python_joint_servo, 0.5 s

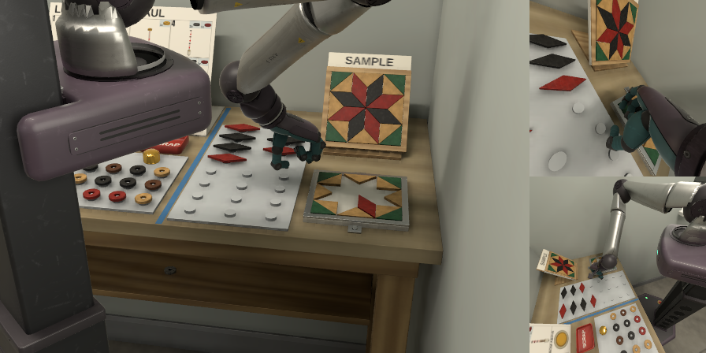R joints 23 90 46 111 32 -72 -47, 481 100 27, 5 -2 -100, 95 -32 5, 22, tips 17 21 106, 17 73 108, 6 44 74, -9 41 66, -21 39 59. Torso joints 899. Base. Camera -315 -735 608, 57 68 -46, 76 -65 0
arm.servo_j([0.409, 1.576, 0.797, 1.938, 0.564, -1.264, -0.823])
arm.gripper.move(0.022)
arm.move_thumb(0.017, 0.021, 0.106)
arm.move_index(0.017, 0.073, 0.108)
arm.move_middle(0.006, 0.044, 0.074)
arm.move_ring(-0.009, 0.041, 0.066)
arm.move_little(-0.021, 0.039, 0.059)
torso.move(0.899)
base.move(0.000, 0.000, 0.000)

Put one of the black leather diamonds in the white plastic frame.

arm.servo_j([0.180, 1.568, 0.840, 1.856, 0.563, -1.095, -1.032])
arm.move_middle(0.006, 0.044, 0.073)
torso.move(0.897)
